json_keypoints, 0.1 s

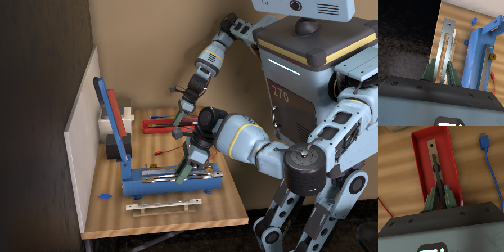R 315 -537 29, 47 -13 -88, -27 -96 0, 19. L 525 63 149, 48 -13 -87, -26 -97 0, 27. Base. Camera 875 1023 811, -33 -84 -44, -93 38 -1
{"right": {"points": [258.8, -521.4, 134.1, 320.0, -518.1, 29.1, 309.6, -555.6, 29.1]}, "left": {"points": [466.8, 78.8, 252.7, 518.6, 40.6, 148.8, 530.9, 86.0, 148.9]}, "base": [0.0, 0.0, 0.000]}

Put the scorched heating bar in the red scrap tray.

{"right": {"points": [258.9, -521.5, 128.2, 317.5, -527.2, 23.1, 312.1, -546.5, 23.1]}, "left": {"points": [466.6, 79.1, 252.9, 522.0, 53.7, 149.0, 527.3, 73.1, 149.1]}, "base": [-0.2, -0.2, 0.000]}
